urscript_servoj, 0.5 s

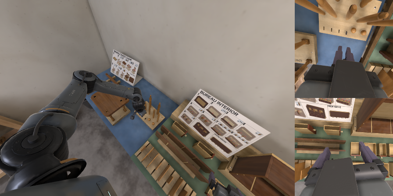R joints -18 1 2 140 -13 -85 -2, 410 -248 386, 60 -3 -80, 19 -97 18, 94. L joints 61 57 -98 95 -54 -20 123, 422 344 183, 9 0 -100, 1 -100 0, 14. Torso joints 578. Base. Head 46 57. Camera 209 50 998, 38 39 -84, 72 -69 0
servoj([-0.3156, 0.0250, 0.0410, 2.4495, -0.2350, -1.4913, -0.0287]) # right
rq_move(0) # right
servoj([1.0668, 1.0005, -1.7098, 1.6601, -0.9439, -0.3577, 2.1440]) # left
rq_move(217) # left
set_torso([0.578])
set_base([0.000, 0.000, 0.0000])
set_head([0.8043, 0.9948])

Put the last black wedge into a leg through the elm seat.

servoj([-0.3150, 0.0208, 0.0416, 2.4503, -0.2348, -1.4926, -0.0326]) # right
servoj([0.9438, 0.7601, -1.7552, 1.2427, -0.7483, -0.2655, 1.9944]) # left
set_base([0.000, 0.000, 0.0001])
set_head([0.8055, 0.9947])
